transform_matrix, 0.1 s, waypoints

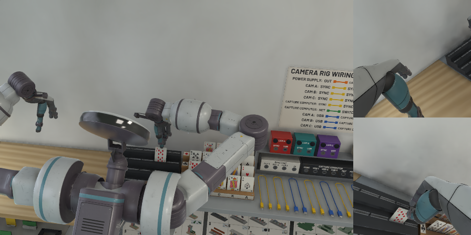R 685 -52 161, -4 -7 -100, 99 -15 -3, 3, tips 21 41 154, 24 75 155, 9 54 92. L 490 451 304, 0 0 -100, -100 0 0, 119, tips 21 14 152, 30 -130 154, 6 -130 154. Camera -953 -417 1117, 88 16 -44, 20 -98 4
right matrix: 0.149 0.988 -0.044 0.685 0.986 -0.152 -0.071 -0.052 -0.077 -0.033 -0.996 0.161; gripper: 0.003; thumb: 0.021 0.041 0.154; index: 0.024 0.075 0.155; middle: 0.009 0.054 0.092
left matrix: 0.001 -1.000 -0.001 0.490 -1.000 -0.001 0.000 0.451 0.000 0.001 -1.000 0.304; gripper: 0.119; thumb: 0.021 0.014 0.152; index: 0.030 -0.130 0.154; middle: 0.006 -0.130 0.154

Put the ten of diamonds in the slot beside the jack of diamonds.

right matrix: 0.147 0.988 -0.047 0.678 0.986 -0.150 -0.068 -0.046 -0.074 -0.036 -0.997 0.147; gripper: 0.004; index: 0.024 0.076 0.155; middle: 0.009 0.055 0.091
left matrix: 0.001 -1.000 -0.001 0.489 -1.000 -0.001 0.000 0.450 0.000 0.001 -1.000 0.305
